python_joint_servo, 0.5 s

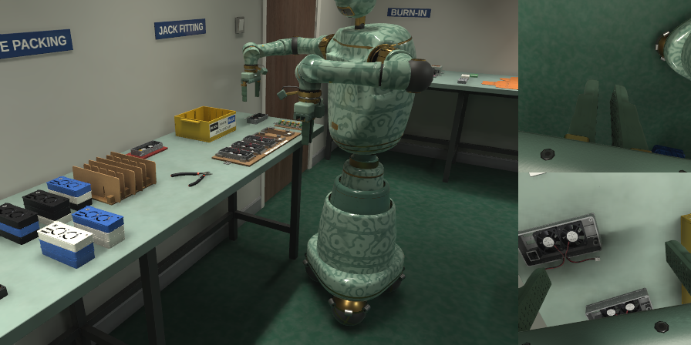R joints 67 84 -63 113 -128 106 -140, 400 -435 140, 0 0 -100, 70 71 1, 110. L joints 110 75 -99 107 -123 110 -50, 442 410 193, 1 0 -100, -72 -70 -1, 13. Torso joints 303. Base. Camera 921 1581 607, -25 -89 -38, -96 27 0
right.servo_j([1.178, 1.461, -1.096, 1.976, -2.234, 1.850, -2.447])
right.gripper.move(0.110)
left.servo_j([1.912, 1.316, -1.730, 1.872, -2.140, 1.915, -0.864])
left.gripper.move(0.013)
torso.move(0.303)
base.move(0.000, 0.000, 0.000)

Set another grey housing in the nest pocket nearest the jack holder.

right.servo_j([1.178, 1.461, -1.096, 1.977, -2.235, 1.850, -2.446])
left.servo_j([1.912, 1.316, -1.731, 1.871, -2.140, 1.916, -0.866])
base.move(0.000, -0.012, 0.028)
